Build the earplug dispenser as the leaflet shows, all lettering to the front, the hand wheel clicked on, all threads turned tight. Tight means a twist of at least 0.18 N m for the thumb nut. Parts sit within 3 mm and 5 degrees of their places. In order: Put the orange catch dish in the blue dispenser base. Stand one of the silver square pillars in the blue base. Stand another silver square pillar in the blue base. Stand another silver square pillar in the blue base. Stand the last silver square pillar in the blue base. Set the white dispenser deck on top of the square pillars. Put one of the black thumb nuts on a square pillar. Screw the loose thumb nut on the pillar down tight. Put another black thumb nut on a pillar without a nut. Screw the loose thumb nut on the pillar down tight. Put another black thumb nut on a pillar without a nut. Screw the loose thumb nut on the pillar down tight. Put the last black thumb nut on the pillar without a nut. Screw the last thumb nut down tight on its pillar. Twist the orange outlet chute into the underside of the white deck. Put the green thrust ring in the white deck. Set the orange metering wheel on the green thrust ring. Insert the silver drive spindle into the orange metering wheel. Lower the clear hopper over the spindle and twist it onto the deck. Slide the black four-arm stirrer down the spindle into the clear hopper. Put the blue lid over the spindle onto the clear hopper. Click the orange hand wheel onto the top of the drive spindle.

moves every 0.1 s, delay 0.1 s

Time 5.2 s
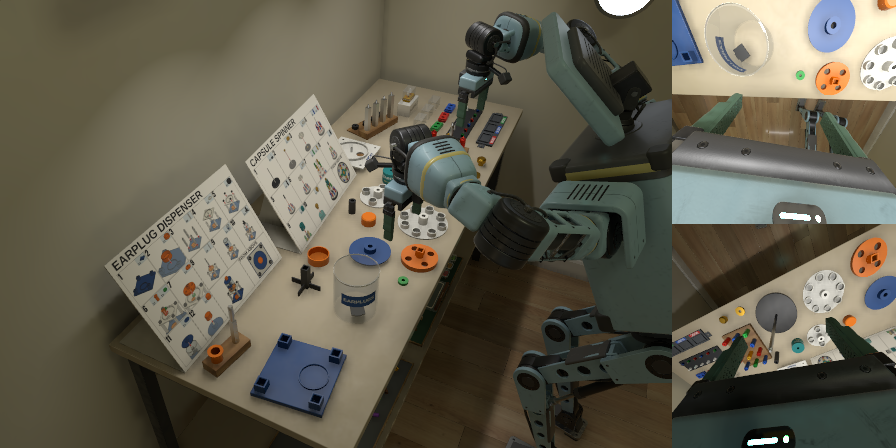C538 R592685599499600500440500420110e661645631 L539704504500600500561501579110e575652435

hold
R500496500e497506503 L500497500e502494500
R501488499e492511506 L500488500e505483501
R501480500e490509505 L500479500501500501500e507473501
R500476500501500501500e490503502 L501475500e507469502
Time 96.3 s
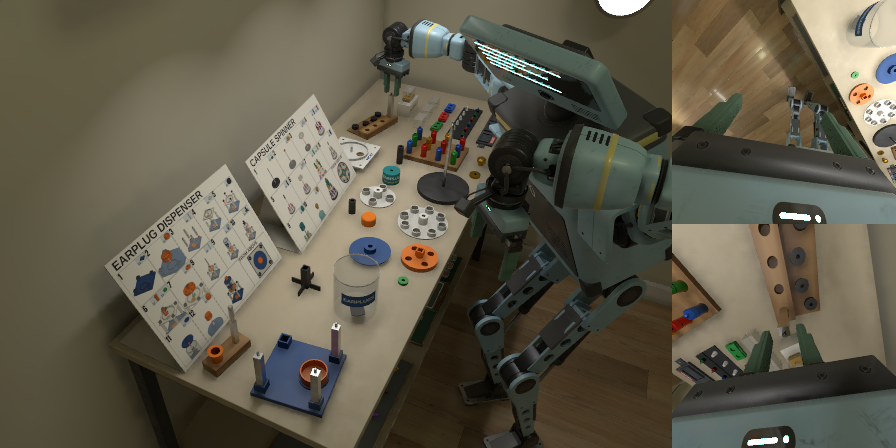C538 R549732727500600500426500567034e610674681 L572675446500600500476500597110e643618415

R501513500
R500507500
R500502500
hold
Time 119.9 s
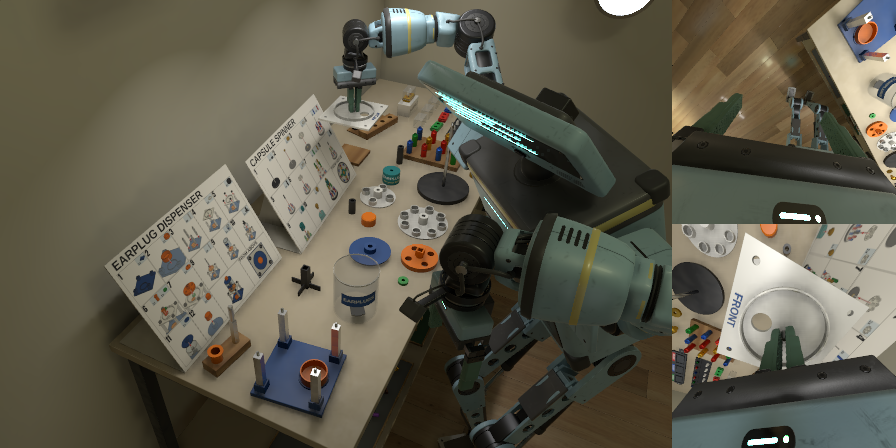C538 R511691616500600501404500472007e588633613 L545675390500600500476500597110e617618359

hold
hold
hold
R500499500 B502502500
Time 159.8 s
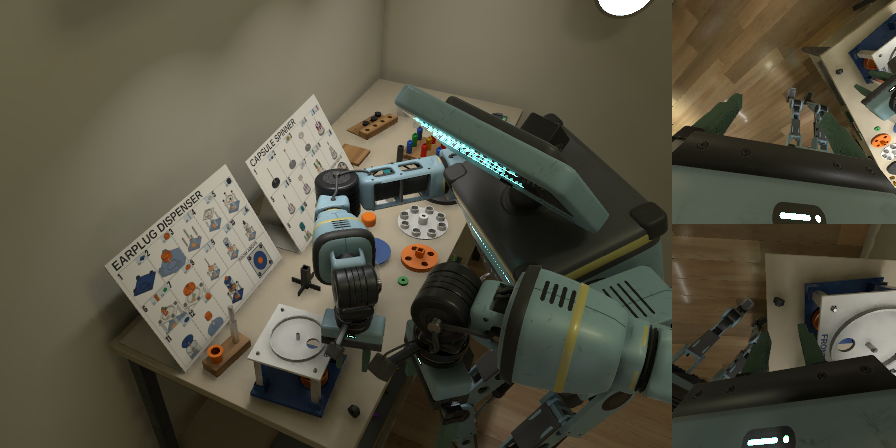C538 R510726421500600500403500524038e502679497 L534675366500600500476500597110e605618335

R507512500500518500500
R506512500500518501500
R506513500499519501500
R505516499497518502500
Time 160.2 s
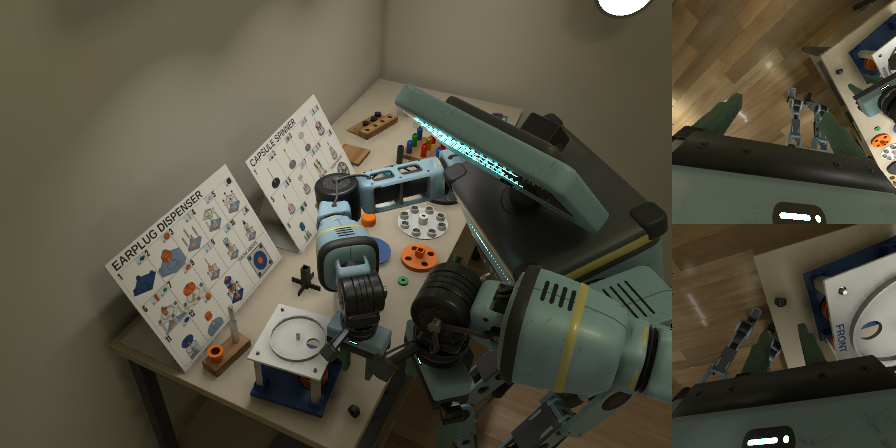C538 R513730421500600500412500547038e502682497 L534675366500600500476500597110e605618335

R504521499494516505500
R502523498491513507500
R500523498489508509500
R498521498489503510500
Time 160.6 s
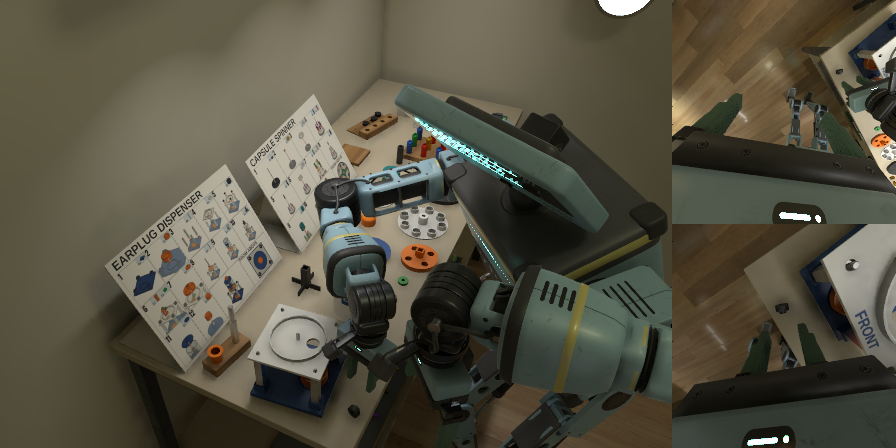C538 R514738420493599492425500567038e502687500 L534675366500600500476500597110e605618335

R499516498491500509500
R499510498494500506500
R500504499497500503500
hold
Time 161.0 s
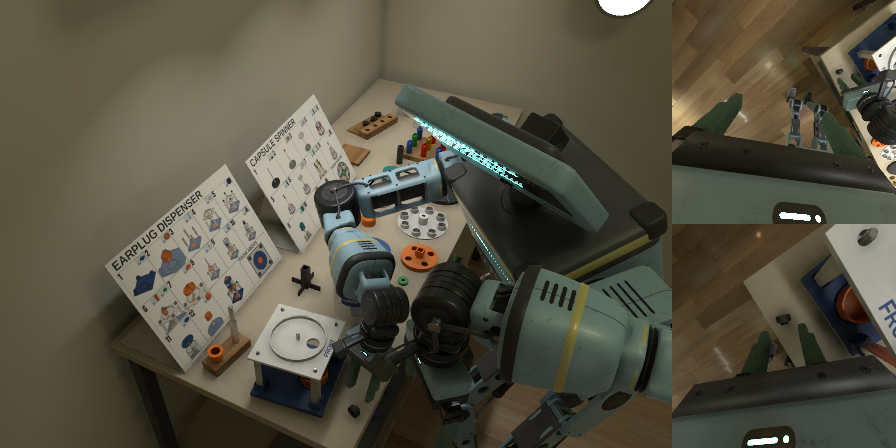C538 R514745419480596479427500569038e502692504 L534675366500600500476500597110e605618335

hold
R498507498
R496513496
R496517496
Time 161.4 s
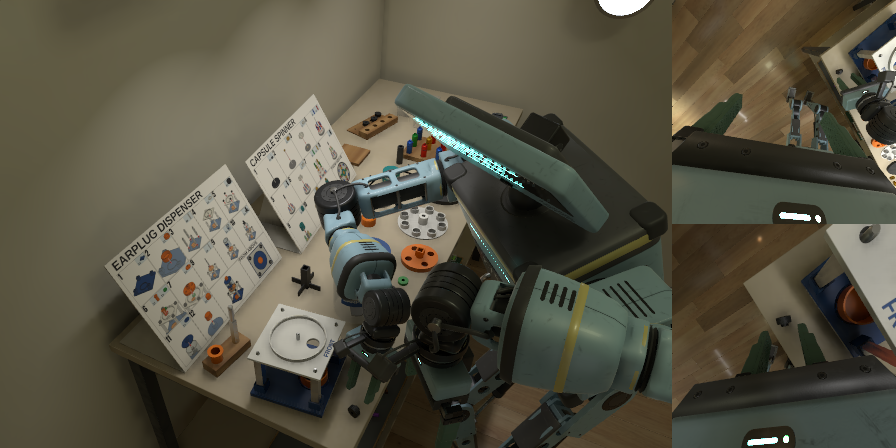C538 R513748419480596478427500569038e502694504 L534675366500600500476500597110e605618335

R496517496
R497517496
R497515496
R497513497
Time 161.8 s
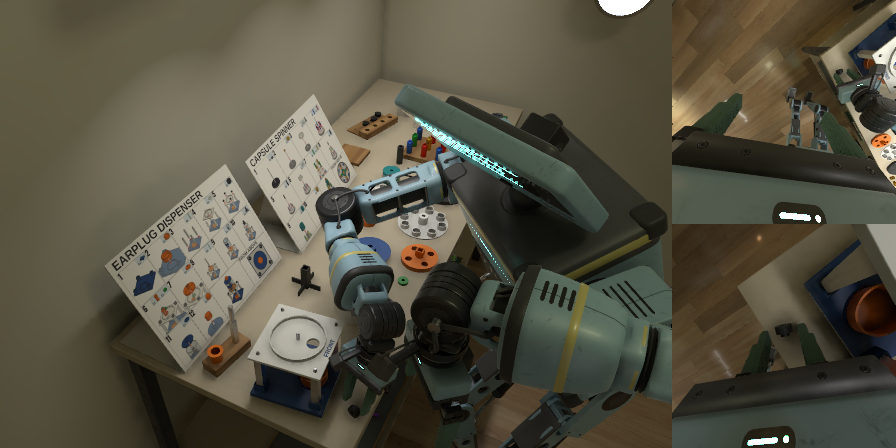C538 R512755417480596479427500569038e504697503 L534675366500600500476500597110e605618335

R498510498
R499506499
hold
hold
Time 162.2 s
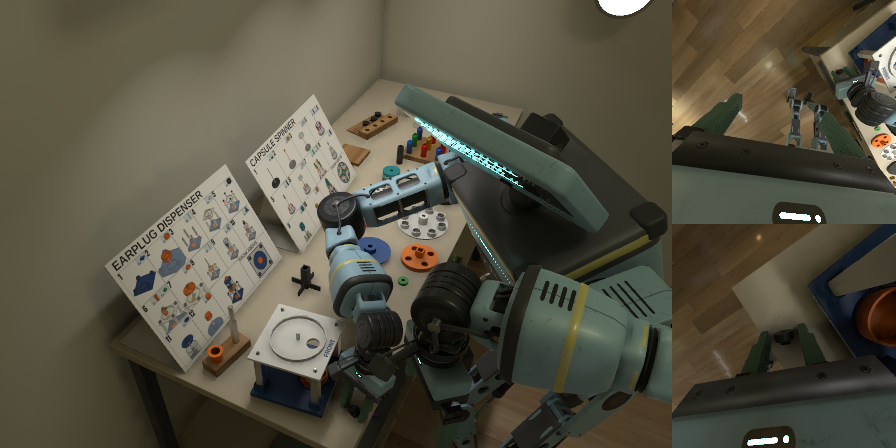C538 R511758416480596479427500569038e504699502 L534675366500600500476500597110e605618335

R500500500500500500476
hold
hold
hold
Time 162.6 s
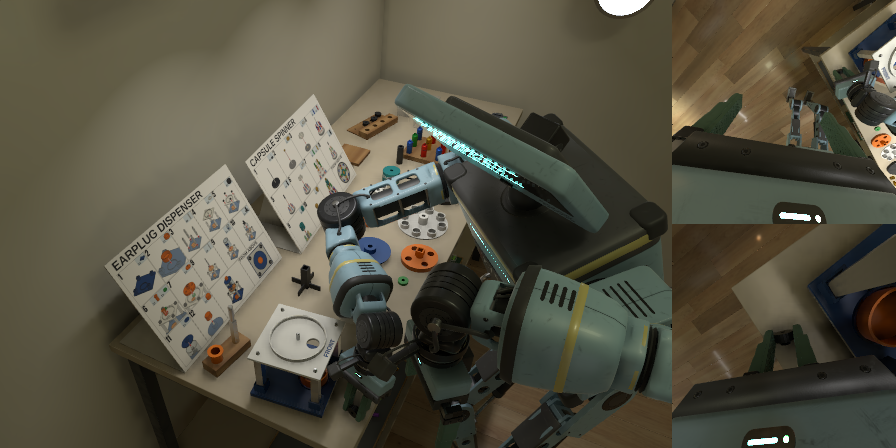C538 R511758416480596479427500569025e504699502 L534675366500600500476500597110e605618335

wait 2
R501491502500499500500
R503483507500497500500
R508486521500491500500
R514494534500485499500
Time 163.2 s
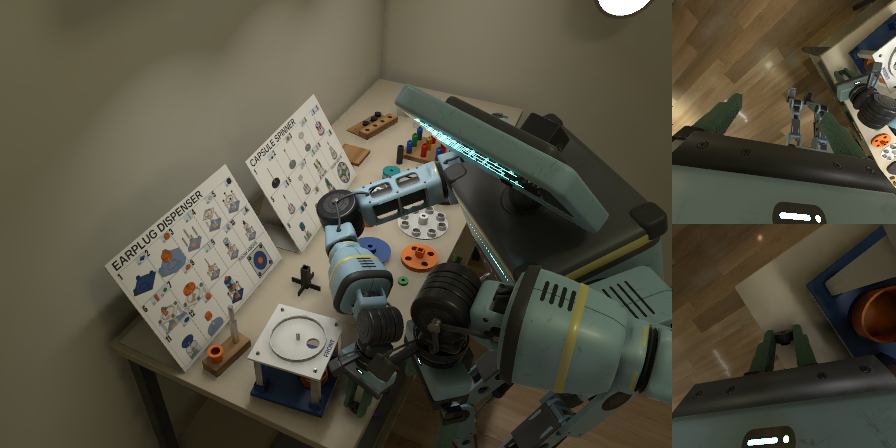C538 R511755417480595478426500567025e503697504 L534675366500600500476500597110e605618335

R517499541500483499500
R517499541500482500500e498493542
R517500540500482500500e500492542
R517500540501482499500e503493542
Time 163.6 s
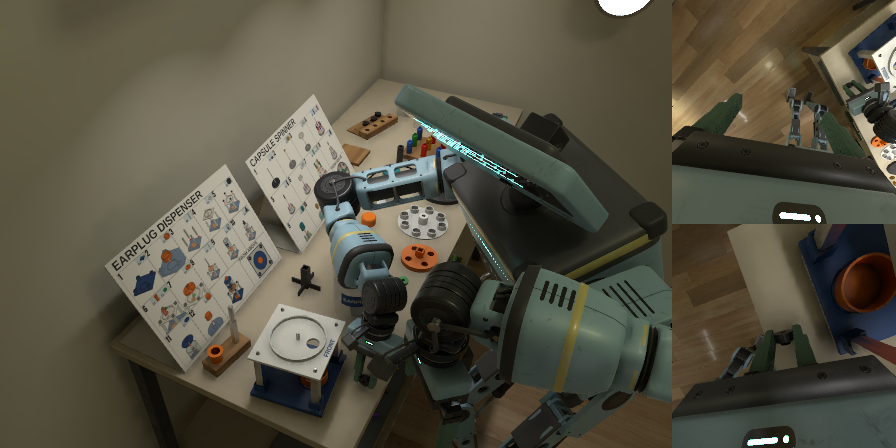C538 R518753433486595474412500548025e502695521 L534675366500600500476500597110e605618335

R516501536501484499500e505495537
R513503530500487500500e506496531
R508508518500493500500
R503511508500497499500
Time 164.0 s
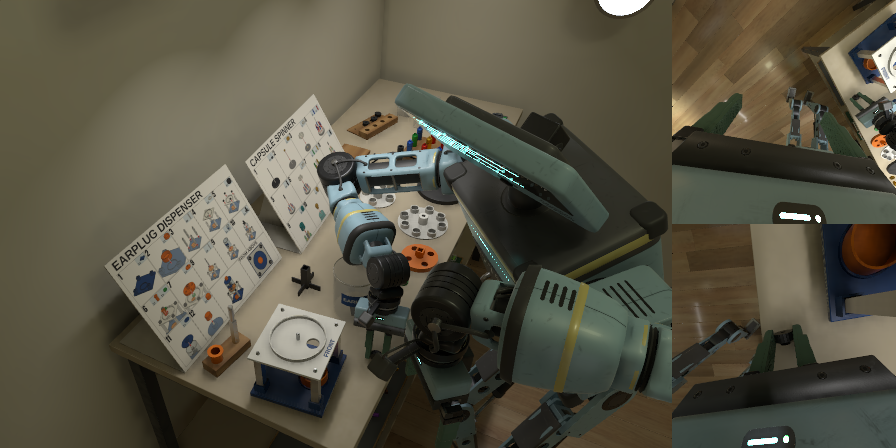C538 R524754449492595471403500526025e503693537 L534675366500600500476500597110e605618335

R501509502
hold
hold
hold
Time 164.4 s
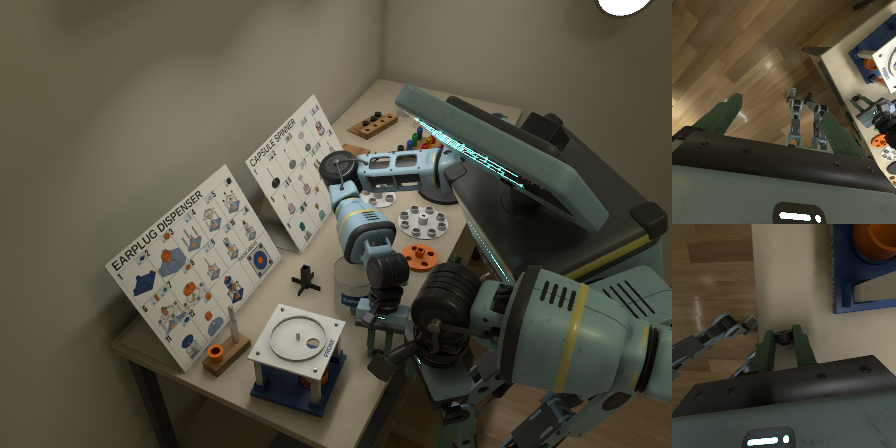C538 R525757451494596471403501523025e504694539 L534675366500600500476500597110e605618335

R499501500
R499503500
R500505500
R500506501
R500505501
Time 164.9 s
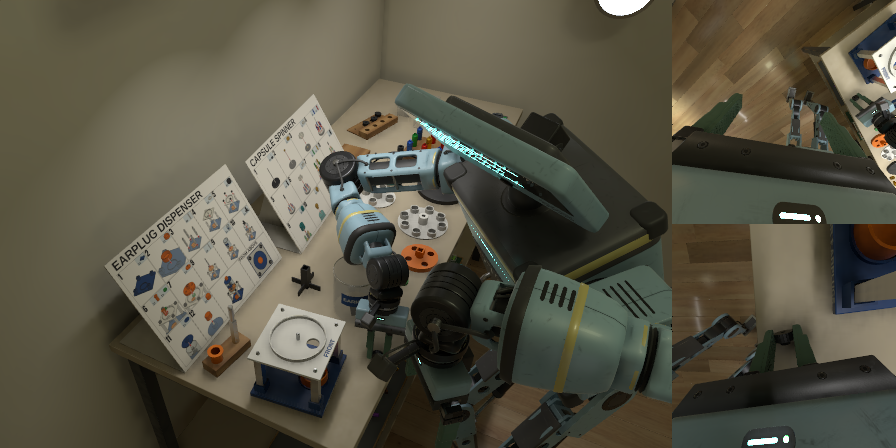C538 R525758451494596471403501523025e505695539 L534675366500600500476500597110e605618335

R500500500
hold
hold
hold
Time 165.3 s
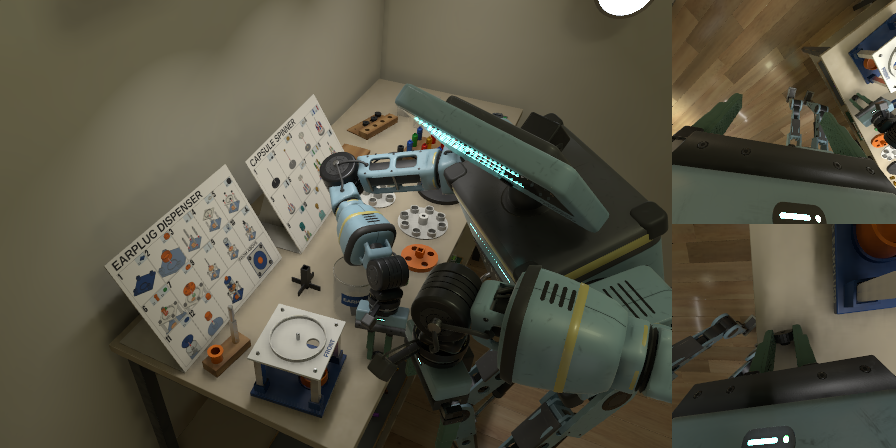C538 R525759451494596471403501523025e504695539 L534675366500600500476500597110e605618335

hold
hold
R500500500500500500512
hold
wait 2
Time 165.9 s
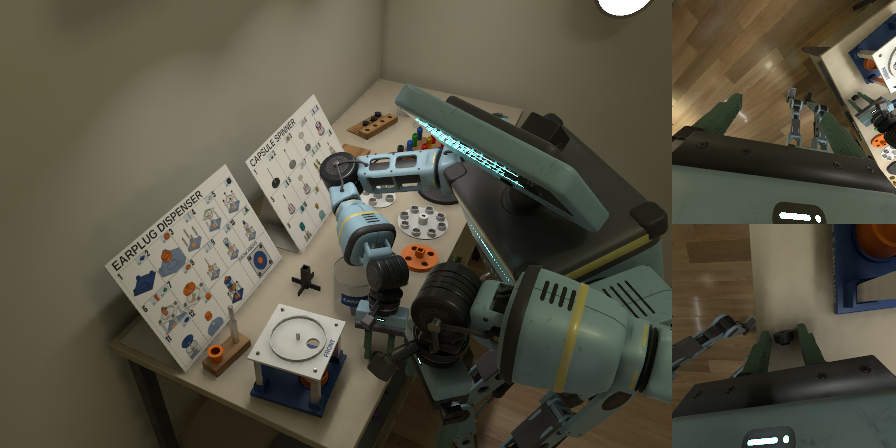C538 R525759451494596471403501523037e504695539 L534675366500600500476500597110e605618335

hold
R500500500504500500500
R500499501508500499500
R500499500512500497500
R500498500516500496500
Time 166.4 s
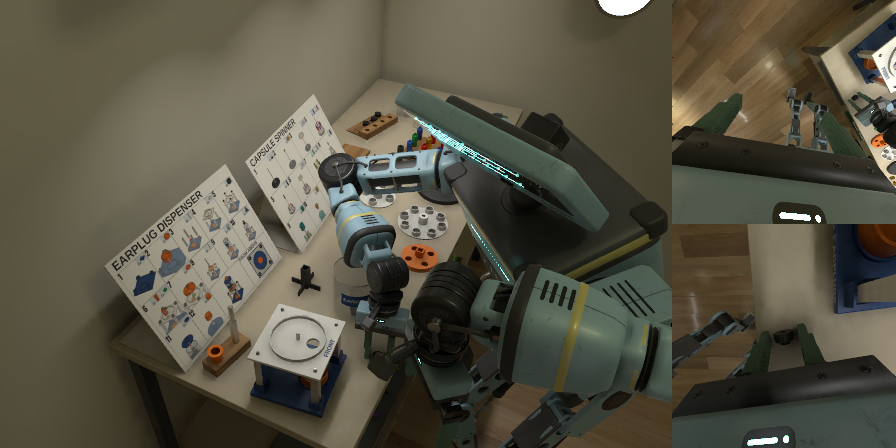C538 R525758451495598479403500523037e503694534 L534675366500600500476500597110e605618335

R501498500518499495500
R500498500519500495500
R500498500519500496500
R500498501518500496500
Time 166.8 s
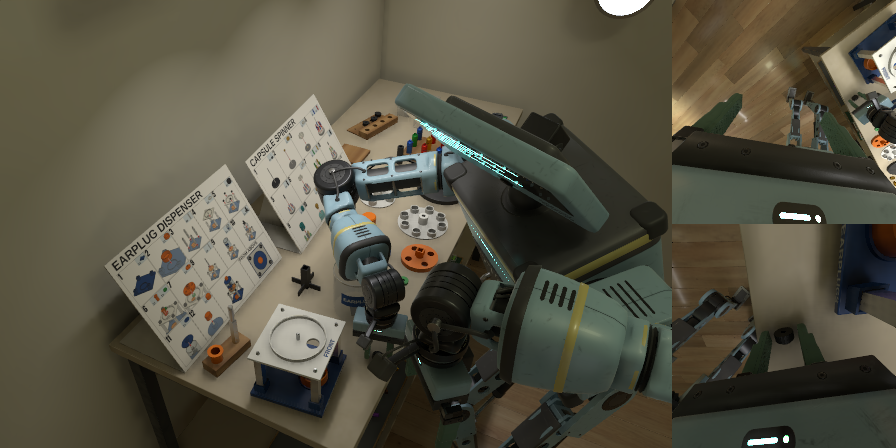C538 R525758451501600505403500523037e501691519 L534675366500600500476500597110e605618335

R500498501518500496500
R500499500518500496500
R501500500518500495500
R501500500518500495500e505496465
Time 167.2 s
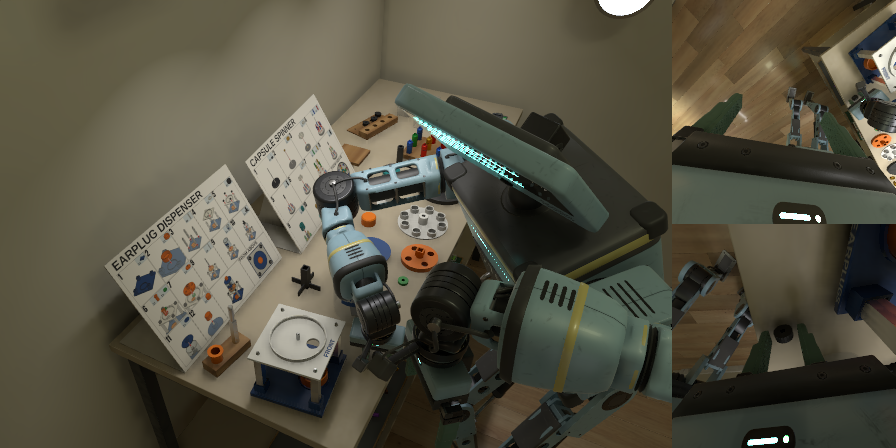C538 R525757452507594532403500523037e501690505 L534675366500600500476500597110e605618335

R500501500518499496500e505489464
R499500500517499496500e507488465
R500500500514500497500e507492472
R499499499510500498500
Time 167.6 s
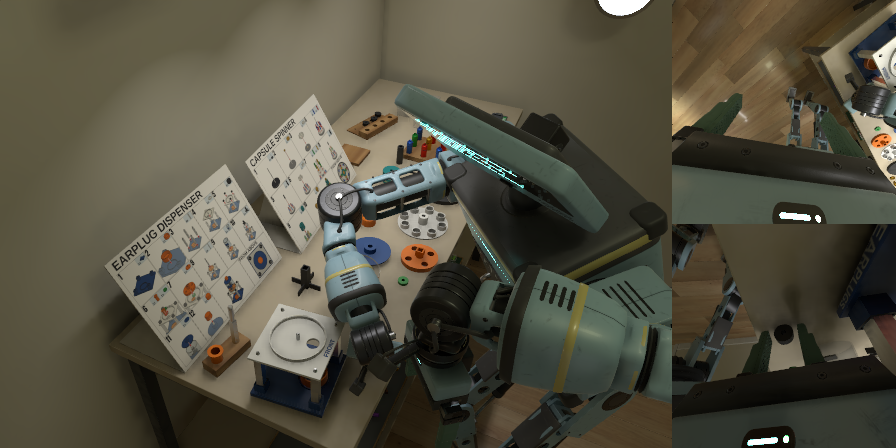C538 R525758452512584553402500522037e504687494 L534675366500600500476500597110e605618335

R500501500506500499500e504498488
R500500500
hold
hold
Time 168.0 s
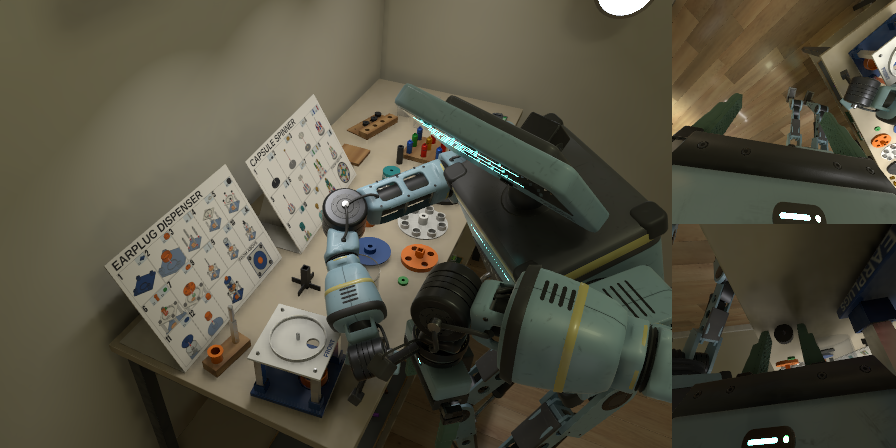C538 R525757451514578562403500522037e506685488 L534675366500600500476500597110e605617335

R500501501
R500502501500500500478e500495499
R501502501e500495498
Re500497499
hold
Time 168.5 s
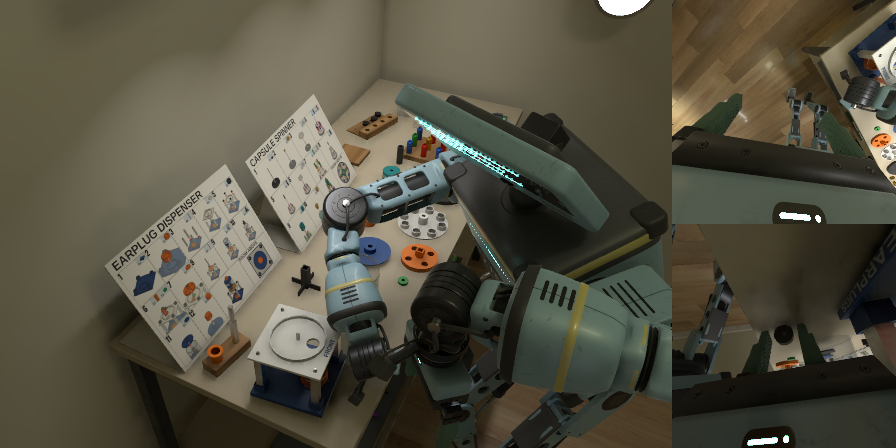C538 R525758452514578562403500522037e506684487 L534675366500600500476500597110e605618335

hold
hold
hold
hold
